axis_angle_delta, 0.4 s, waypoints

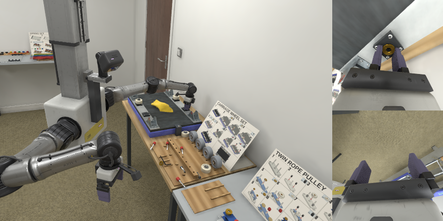R 406 -448 315, 0 0 -100, 0 -100 0, 94. L 515 716 91, -8 2 -100, 24 97 0, 27. Base. Camera 689 -986 932, -18 87 -46, 97 23 7

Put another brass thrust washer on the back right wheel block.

left position: 0.0 0.0 0.0; gripper: 3.8
base: 0.0 0.0 0.0
